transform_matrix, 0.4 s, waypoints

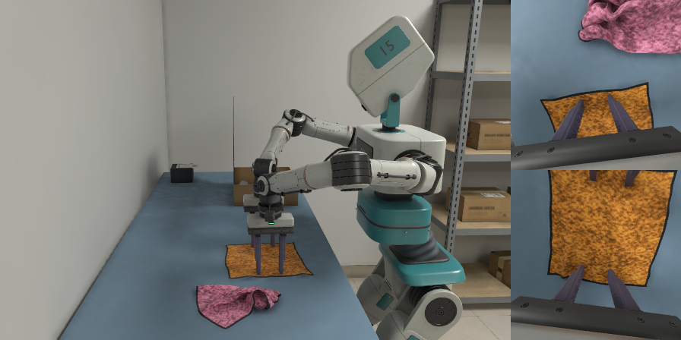R 467 4 14, 0 0 -100, 100 7 0, 54. L 455 197 14, 0 0 -100, 100 7 0, 55. Base. Camera 527 1413 611, -2 -97 -24, -100 2 0
right matrix: -0.066 0.998 0.001 0.467 0.998 0.066 -0.001 0.004 -0.001 0.000 -1.000 0.014; gripper: 0.054
left matrix: -0.069 0.998 -0.002 0.455 0.998 0.069 -0.002 0.197 -0.002 -0.002 -1.000 0.014; gripper: 0.055
base: 0.000 0.000 0.000

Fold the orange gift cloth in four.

right matrix: -0.066 0.998 0.001 0.468 0.998 0.066 -0.001 0.004 -0.001 0.001 -1.000 0.011
left matrix: -0.069 0.998 -0.001 0.455 0.998 0.069 -0.003 0.197 -0.002 -0.001 -1.000 0.010; gripper: 0.052
